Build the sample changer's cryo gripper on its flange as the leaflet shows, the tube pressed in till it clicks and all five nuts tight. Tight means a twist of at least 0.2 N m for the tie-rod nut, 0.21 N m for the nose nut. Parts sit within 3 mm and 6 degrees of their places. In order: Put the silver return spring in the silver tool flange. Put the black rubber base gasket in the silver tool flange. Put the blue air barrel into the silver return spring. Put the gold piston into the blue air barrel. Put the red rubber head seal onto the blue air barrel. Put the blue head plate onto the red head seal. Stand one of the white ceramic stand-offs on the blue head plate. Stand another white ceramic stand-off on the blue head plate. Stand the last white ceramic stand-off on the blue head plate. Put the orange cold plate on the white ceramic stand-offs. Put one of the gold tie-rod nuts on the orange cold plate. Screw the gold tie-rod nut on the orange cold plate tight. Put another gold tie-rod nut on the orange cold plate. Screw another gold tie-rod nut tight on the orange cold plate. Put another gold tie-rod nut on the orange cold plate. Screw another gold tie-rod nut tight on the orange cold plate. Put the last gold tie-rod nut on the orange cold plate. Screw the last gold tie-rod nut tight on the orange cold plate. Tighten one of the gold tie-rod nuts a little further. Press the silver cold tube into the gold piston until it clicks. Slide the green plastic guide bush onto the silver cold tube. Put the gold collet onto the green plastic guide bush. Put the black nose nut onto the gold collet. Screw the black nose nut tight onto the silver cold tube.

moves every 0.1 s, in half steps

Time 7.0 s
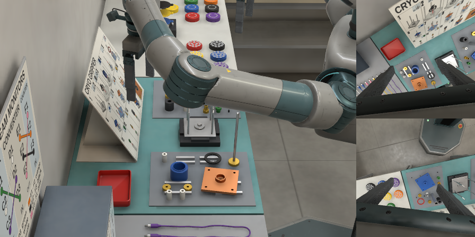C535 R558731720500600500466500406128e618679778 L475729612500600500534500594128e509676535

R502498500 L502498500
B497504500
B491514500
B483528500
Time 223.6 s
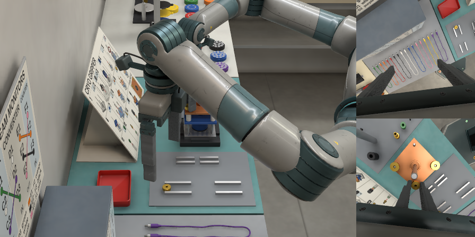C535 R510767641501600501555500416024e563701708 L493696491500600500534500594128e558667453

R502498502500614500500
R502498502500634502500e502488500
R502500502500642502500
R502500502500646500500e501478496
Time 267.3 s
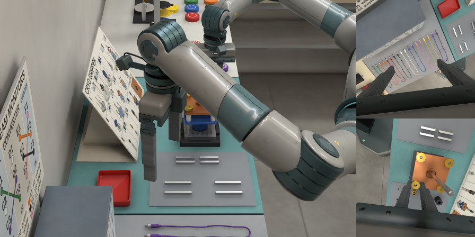C535 R529766661500600499400500504024e583696728 L493696491500600500534500594128e558668453

R500502502500642500500e499482494
R500502502500642500500
R500502502500642500500
R500502502500642500500
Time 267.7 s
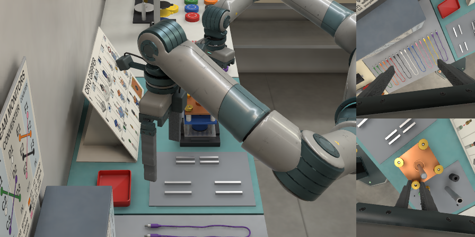C535 R529766661500600499433500575024e583694728 L493696491500600500534500594128e558668453

R500502502500642500500e496480491
R498502502500642500500
R498502502500642500500
R498502502500642500500
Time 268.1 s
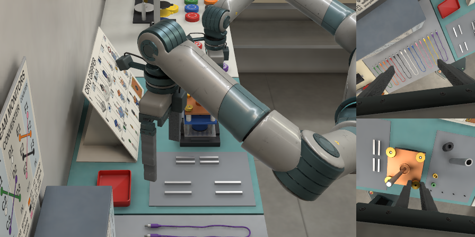C535 R529766661500600500507500600024e583690727 L493696491500600500534500594128e558667453

R498502502502642500500e498478492
R498502502502644500500
R499502504502644500500
R499502504502642500500e498476490
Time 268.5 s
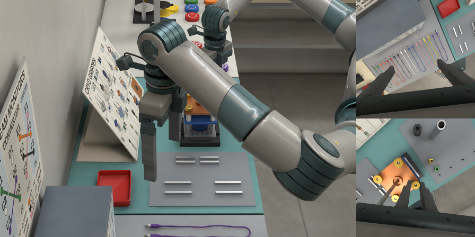C535 R529766661500600500576500565024e583687726 L493696491500600500534500594128e558667453

R501502504502642500500
R501502504502642500500
R501502504502636500500
R501502504502598500500
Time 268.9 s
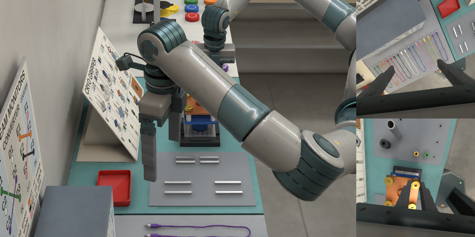C535 R529766661500600500600500492024e584683725 L493696491500600500534500594128e558667453

R501502504502556500500
hold
hold
hold
